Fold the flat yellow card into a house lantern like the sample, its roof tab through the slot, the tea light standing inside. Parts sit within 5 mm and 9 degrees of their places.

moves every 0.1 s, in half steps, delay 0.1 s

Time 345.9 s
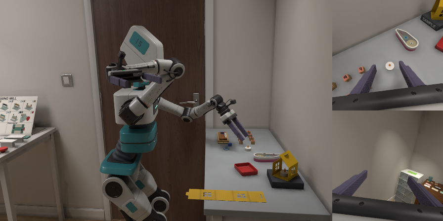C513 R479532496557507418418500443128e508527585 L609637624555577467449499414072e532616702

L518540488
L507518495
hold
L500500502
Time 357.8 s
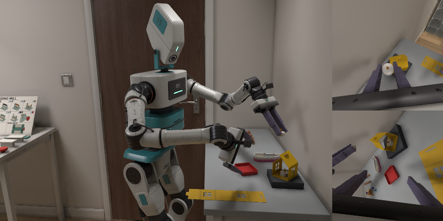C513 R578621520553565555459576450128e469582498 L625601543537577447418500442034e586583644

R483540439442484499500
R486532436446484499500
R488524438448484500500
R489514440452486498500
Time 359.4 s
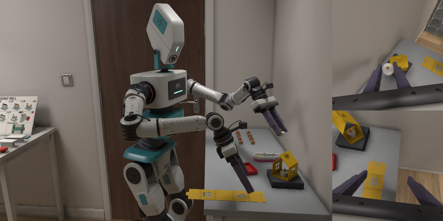C513 R572628486546588493485500401128e466574495 L625601543537577447418500442034e586583644

hold
hold
Le509488507
Re498492498 Le520472519
Le525458523
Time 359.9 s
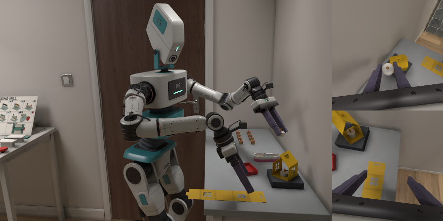C513 R572628486546588493485500401128e466573495 L625601543537577448418500442034e588581646

Le523456523
Le522452521
Le518454518
Le516450518
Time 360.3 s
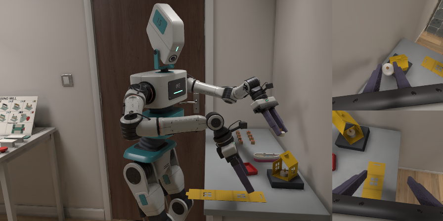C513 R572628486546588493485500401128e466573495 L625601543537576447418500442034e592571650

R500500500500500500464 L483506494500506502500e510462513
L448518481500516502500
L417528470500526500500
R498500502 L402534464500530500500
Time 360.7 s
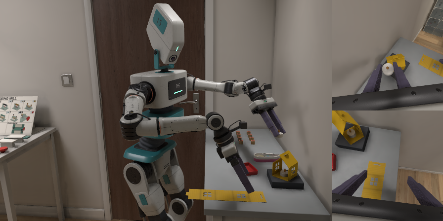C513 R572628486546588493485500401128e466572495 L618603540532577444414499449034e593568651

L398534463500532500500
L396536463500534500500
L398536463500532500500
L398534463500532500500
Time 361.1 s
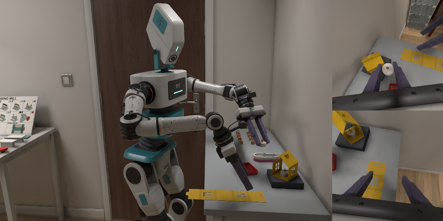C513 R572628486546588493485500401092e465572495 L596611532519576438404500471034e591573647

L398534465500532500500
L398536465500532500500
R500500502 L398536465500532500500
L400538463500532502500
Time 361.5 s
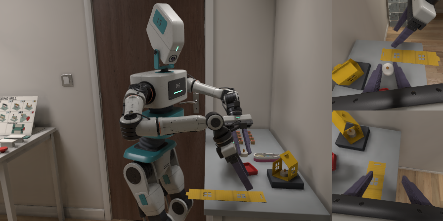C513 R572628486546588493485500401092e465572495 L573619524504577436400500495034e586577639

L410542459500528502500
L431548453500520500500e464510453
L452554448500512500500e460508451
L473558442498506500500
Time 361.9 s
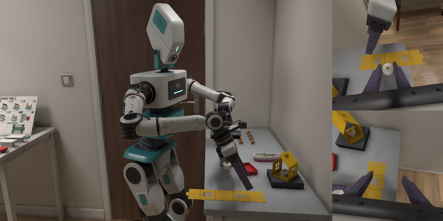C513 R571628486546588493485500401092e465572495 L556629514491577437401500513034e578580629

L485558444
L494548451
L498528471
L501510490
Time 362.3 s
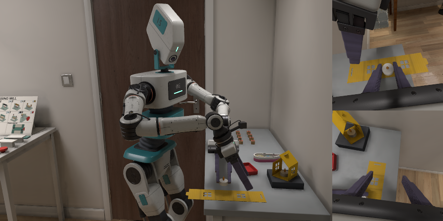C513 R571628486546588493485500401092e465573495 L552640503490577437401499515034e568583621

R500500502
hold
hold
B502500497
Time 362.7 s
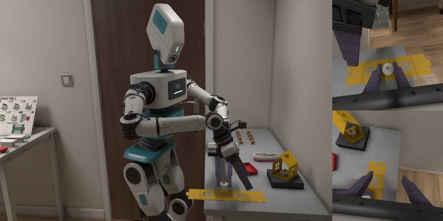C513 R571628487546588493485500401092e465573495 L552640503490576436401500515034e568583620

B509500486
B515500476
B515500476
B508500487
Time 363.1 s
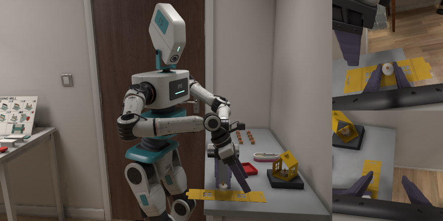C513 R568629479546588491480500402092e462573493 L550641496487576437402500520034e571583613

hold
hold
hold
hold
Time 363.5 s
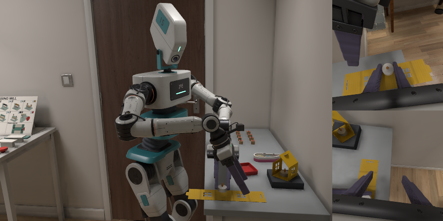C513 R567628479546588490479500402092e462573493 L549640496487576437402500521034e572583613

hold
L500502502
L505514507500496500500
L511526511500494500500
L514530516500492500500
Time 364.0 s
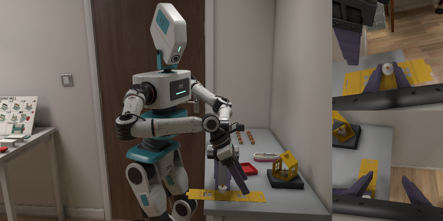C513 R567628479546588490479500402092e462573493 L550642497488576437402500519034e572585614

L512528516500492500500
L507518509
L502508502500498500520
hold
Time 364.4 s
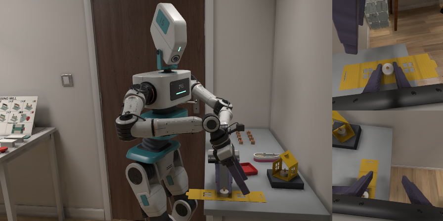C513 R567628479546588490479500402092e462573493 L552647499490576436401500515034e573587616

L500502500
hold
R500502502500500502500 L500500502
R504510517503498510500 L502498514496500501500
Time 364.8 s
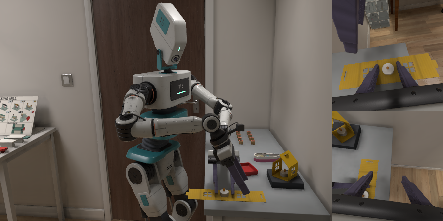C513 R567628479546588490479500402092e462573493 L552648499491576436401500514054e573587616

R508518531503498521500 L505496527490500501500
R511522540505496527500 L506496533484500502500
R511522542504496529500 L504496533481502504500
R509524541504496529500 L505500527483502504500
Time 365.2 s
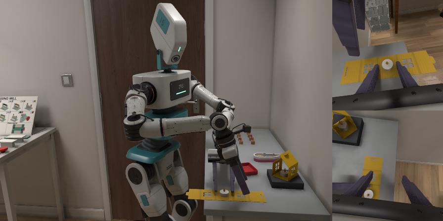C513 R569632485532595494482500402092e475574494 L553647505490570429401500514054e581592626

R509524543504496529500 L503500521488500502460
R509522541504498529500 L500500512492500501460
R507524541504498529500 L500500504498500500460
R506534533505496523500 L498502500
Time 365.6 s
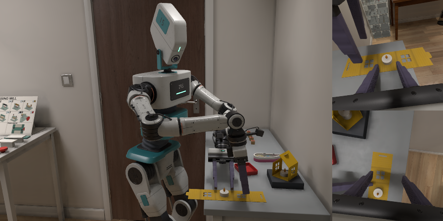C513 R571637495510599498484500401092e491574499 L554647509489564424401500515054e583595632

R505546525504498517500 L498504498
R502554512 L500508500500500500460
R501552504500500502500 L500510500
R500538500 L500514500
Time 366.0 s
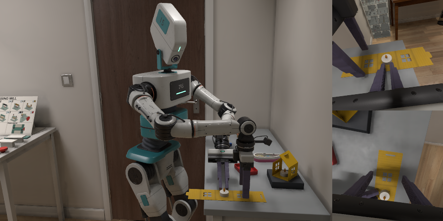C513 R572647499500600500485500401092e497578502 L553648509489564424401500515014e582596632

R500522500 L500520500
R500512500 L502520502502500500500
hold
hold
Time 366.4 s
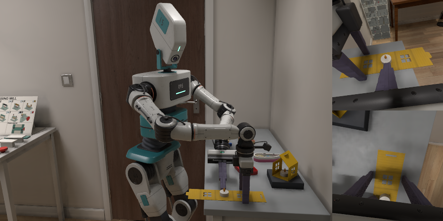C513 R572650499500600500485500401092e497578503 L553648508488563423401500515000e582596632

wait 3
R500510498
R500510498500500500482
hold
hold
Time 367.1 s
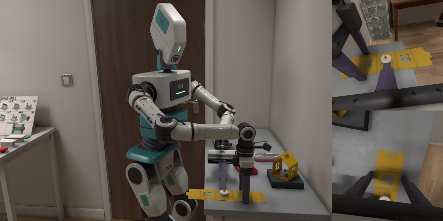C513 R572650499500600500485500401080e497579503 L553648508488562423401500515000e582597632

hold
R498508498500500498500
R500502496498500486493
R499494496496500471504
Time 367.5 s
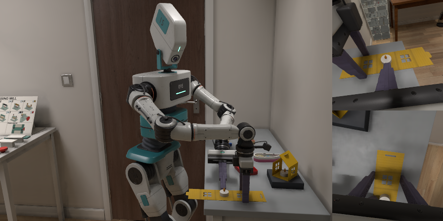C513 R572650499504600499485500401079e494579501 L553648508488562423401500515000e582597632

R499488496495500461500
R496484498495500457500
R496484498493500457500
R494486497495500459500
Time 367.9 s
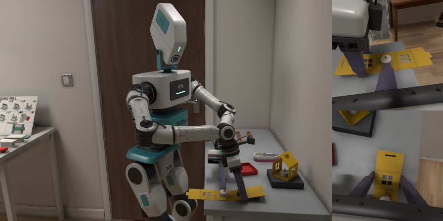C513 R571647499535593494485499401079e473580496 L553648508488562423401500515000e582597632

R494486497495498461500
R494488499496498467513
R494492499498498482500
L505520505
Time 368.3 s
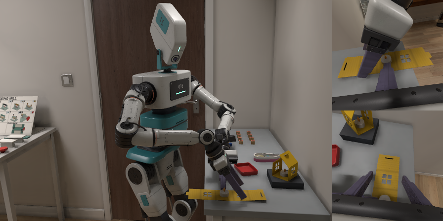C513 R570644499556582491485500401092e458580495 L553648508488562423401500515000e582597632

R504504499502500512500
R510512497504500529500
R533514494506500535500
R556512491504500533500
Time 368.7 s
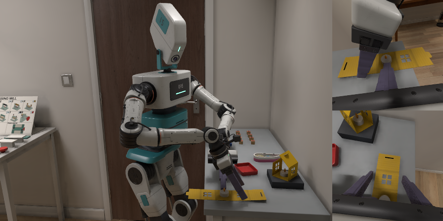C513 R573646499542590494485500401092e470581496 L553648508488562423401500515000e582597632

R566508490504500533500
R566508490504500531500
R562508490504500529500
R554508491503500525500
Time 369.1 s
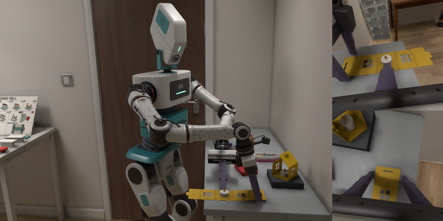C513 R587648497520598498486501401092e499579504 L553648508488562423401500515000e582597632

R533504492500500514500
R513502496
R501502494498502500500
hold
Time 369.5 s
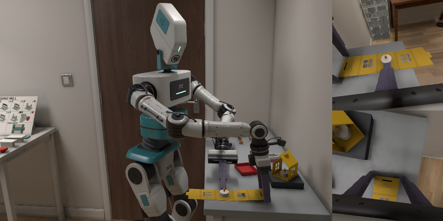C513 R591648496514599498486500401092e508577509 L553648508488562423401500515000e582597632

hold
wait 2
R500504498
hold
hold
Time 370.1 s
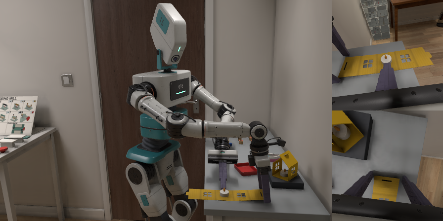C513 R591648496514599498485500401092e508577509 L553648508488562423401500515000e582597632

R500502498
hold
hold
R502504500500498500500
R504508500500498500485
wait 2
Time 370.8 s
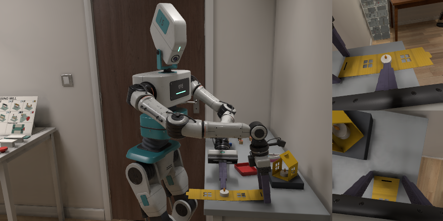C513 R592649496514599498486500401092e508578509 L553648508488562423401500515000e582597632

hold
R500500500
R500494500498500488500
R500488500495500473497
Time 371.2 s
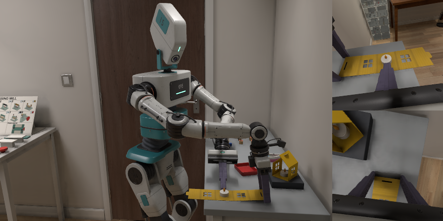C513 R592649496515599498486500401079e505578508 L553648508488562423401500515000e582597632

R498484498496500465500
R496484500496500465500
R494484499496498465500
R494486499496498467500
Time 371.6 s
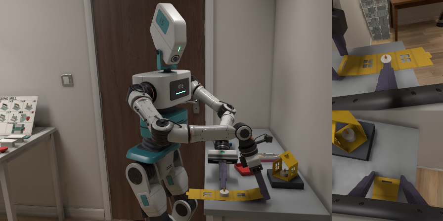C513 R591645496541591494486499401080e486582499 L553648508488562423401500515000e582597632

R492486499496500467500
R490486501496500467500
R488488500496500467500
R486490500496498467500
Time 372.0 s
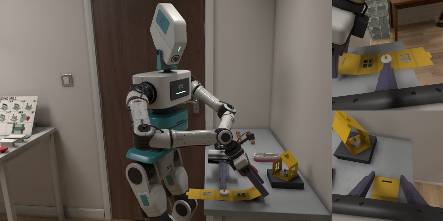C513 R590641496564576491486500401080e470585497 L553648508488562423401500515000e582597632

R484490502496498467500
R478486501496500471500
R461476505498500484500
R445468507
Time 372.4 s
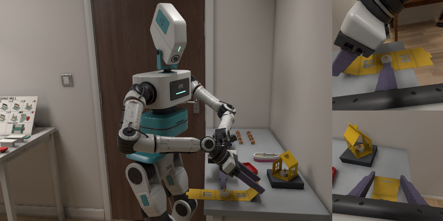C513 R585637497580559488486499401080e456586498 L553648508488562423401500515000e582597632

R435472508503498508500e447450489
R430482509502498514500e453448492
R424492509503500523500e458450495
R422498510505500527500
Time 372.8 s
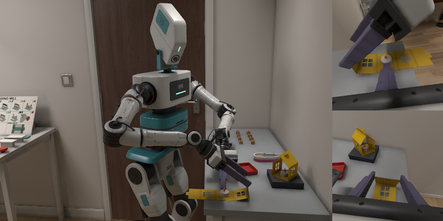C513 R571631499576564489486500401080e445576496 L553648508488562423401500515000e582597632

R422502510504500529500
R422504508505500527500
R426502509503500523500
R433502508502500516517
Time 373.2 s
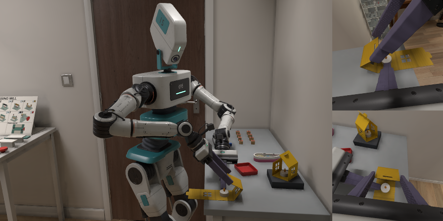C513 R554631502563577491486500401080e437567497 L553648508488562423401500515000e582597632

R459502503501500510500
hold
R500502498
hold
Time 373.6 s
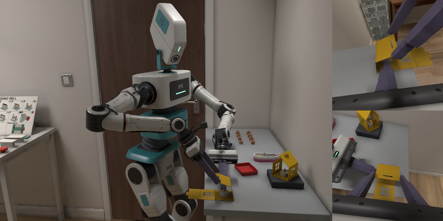C513 R546631503558581492486500401093e434565498 L553648508488562423401500515000e582597632

hold
R498502498
R478512501
R451526506500500498500
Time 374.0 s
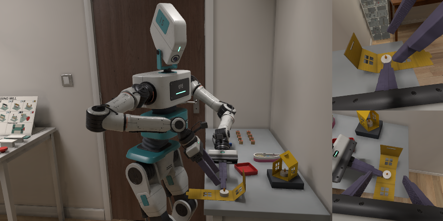C513 R546631503558581491486499401097e432564499 L553648508488562423401500515000e582597632

R430534509500500496500
R420538510500500496500
R422546510500500496500
R430552509500500498496
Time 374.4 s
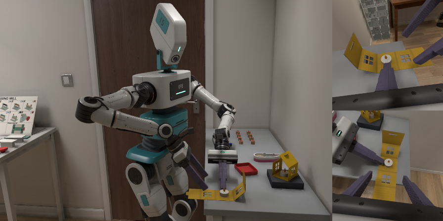C513 R530638505560579491486500401097e421552505 L553648508488562423401500515000e582597632

R447558507
R467558504
R486538502
hold
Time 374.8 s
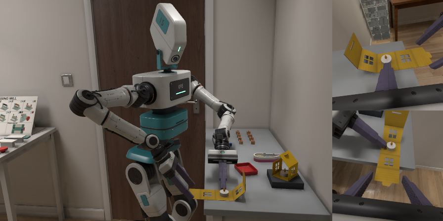C513 R520650506561579491486500401093e420552505 L553648508488562423401500515000e582597632

R498502500500500500500
hold
hold
R502500498
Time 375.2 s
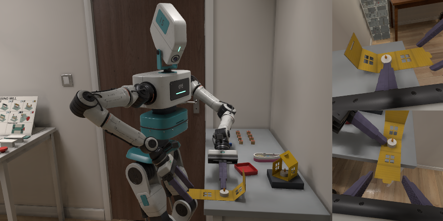C513 R520651506561579491486500401093e420551505 L553648508488562423401500515000e582597632

hold
hold
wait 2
R500504500500500500484
hold
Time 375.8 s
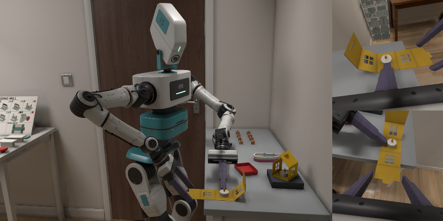C513 R520651506561579491486500401093e420552505 L553648508488562423401500515000e582597632

hold
hold
hold
hold
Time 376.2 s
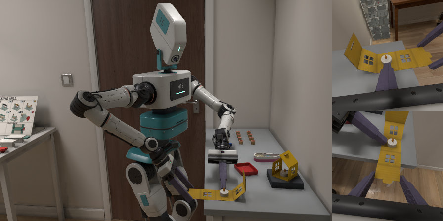C513 R520651506561579491486500401079e420552505 L553648508488562423401500515000e582597632

R500500496502500502500
R503496494502502514500
R503494494503502527500
R502492498504500533500
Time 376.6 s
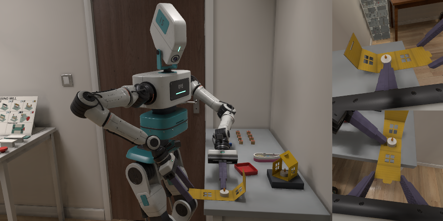C513 R520650506552585492485499401080e421553504 L553648508488562423401500515000e582597632

R502490500506498533500
R504490500506500533500
R506490501506500533500
R508490499506500533500
